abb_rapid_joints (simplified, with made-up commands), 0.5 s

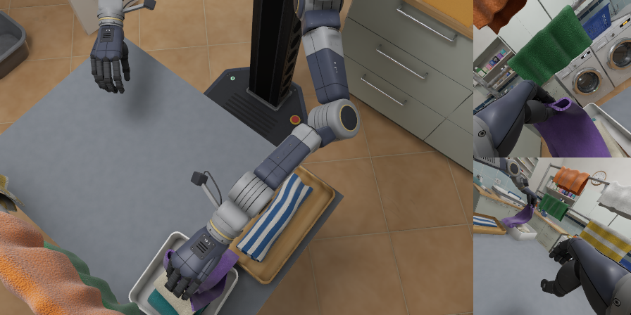R joints 65 63 -82 120 54 -43 23, 491 -92 192, 35 38 -86, 74 45 50, 50, tips 15 15 124, 21 80 125, 4 80 125, -12 80 122, -28 82 109. L joints 40 76 -54 53 61 -43 -5, 768 345 232, 47 -4 -88, -88 10 -47, 1, tips 14 -47 124, 21 -61 128, 4 -65 127, -13 -68 122, -28 -75 109. Torso joints 543. Base. Camera 766 494 1099, -30 -23 -93, -61 79 0
T_ROB_R: MoveAbsJ [65.2,63.2,-82.4,120.5,53.8,-43.1,23.4], v10, fine, tool0;
T_ROB_R: g_MoveTo 50.2;
T_ROB_R: Set_thumb [15.1,14.5,124.1];
T_ROB_R: Set_index [21.0,79.8,125.4];
T_ROB_R: Set_middle [3.7,79.6,125.3];
T_ROB_R: Set_ring [-12.2,79.6,121.8];
T_ROB_R: Set_little [-27.7,81.8,109.1];
T_ROB_L: MoveAbsJ [40.4,76.3,-54.3,52.8,60.6,-43.0,-5.3], v10, fine, tool0;
T_ROB_L: g_MoveTo 0.8;
T_ROB_L: Set_thumb [14.2,-46.8,124.2];
T_ROB_L: Set_index [20.5,-60.6,128.0];
T_ROB_L: Set_middle [4.0,-64.6,126.6];
T_ROB_L: Set_ring [-12.7,-67.8,121.9];
T_ROB_L: Set_little [-27.8,-75.3,109.1];
Set_torso [542.6];
Set_base [0.0,0.0,0.0];

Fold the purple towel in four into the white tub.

T_ROB_R: g_MoveTo 50.1;
T_ROB_R: Set_thumb [14.9,14.0,123.8];
T_ROB_R: Set_middle [4.2,79.8,125.8];
T_ROB_R: Set_little [-27.7,82.0,109.1];
T_ROB_L: MoveAbsJ [37.2,76.3,-54.2,49.6,55.2,-37.6,-0.6], v50, fine, tool0;
T_ROB_L: g_MoveTo 0.0;
T_ROB_L: Set_thumb [19.4,-80.5,105.5];
T_ROB_L: Set_index [19.3,-32.2,116.3];
T_ROB_L: Set_middle [3.6,-61.5,126.1];
T_ROB_L: Set_ring [-12.7,-67.9,122.0];
T_ROB_L: Set_little [-27.7,-75.3,109.1];
Set_base [-0.1,0.2,0.0];
